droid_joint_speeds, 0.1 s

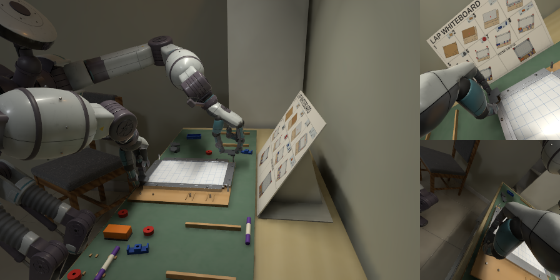R joints 143 59 -114 126 112 -44 -37, 566 -112 833, 4 1 -100, -2 100 1, 19, tips 22 31 153, 23 86 154, 9 55 79. L joints 143 36 -113 102 64 -61 76, 838 80 859, 0 0 -100, -100 1 0, 20, tips 23 -30 153, 23 -85 155, 9 -56 78. Torso joints 278. Base. Camera 933 -871 1242, -16 93 -34, 99 16 -4

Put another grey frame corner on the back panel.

[0.00, 0.00, 0.00, 0.00, 0.00, 0.00, 0.00, 0.97, 0.000, 0.000, 0.000, 0.000, 0.000, 0.000, 0.000, 0.000, 0.000, 0.00, 0.00, 0.00, 0.00, 0.00, 0.00, 0.00, 0.96, 0.000, 0.000, 0.000, 0.000, 0.000, 0.000, 0.000, 0.000, 0.000, 0.000, 0.000, 0.000, 0.00]
